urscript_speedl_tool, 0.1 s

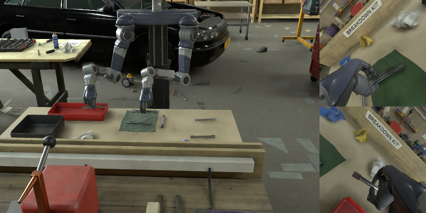R -403 811 1705, 0 100 0, 12 0 -99, 3, tips 17 33 107, 18 58 108, 6 45 63, -10 43 56, -22 42 51. L -105 840 1727, 0 100 0, 10 0 100, 14, tips 14 -30 124, 24 -60 125, 6 -60 125, -10 -43 56, -22 -42 51. Base. Camera 1744, 0 43 90, 100 1 0

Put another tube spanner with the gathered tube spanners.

speedl(in_tool([0.000, 0.000, 0.000, 0.00, 0.00, 0.00]), a=5) # right
rq_move(255) # right
set_thumb([0.000, 0.000, 0.000]) # right
set_index([0.000, 0.000, 0.000]) # right
set_middle([0.000, 0.000, 0.000]) # right
set_ring([0.000, 0.000, 0.000]) # right
set_little([0.000, 0.000, 0.000]) # right
speedl(in_tool([0.087, 0.046, 0.106, 0.01, -0.03, 0.02]), a=5) # left
rq_move(254) # left
set_thumb([0.000, 0.000, 0.000]) # left
set_index([0.000, 0.000, 0.000]) # left
set_middle([0.000, 0.000, 0.000]) # left
set_ring([0.000, 0.000, 0.000]) # left
set_little([0.000, 0.000, 0.000]) # left
set_base([0.000, 0.000, 0.00])
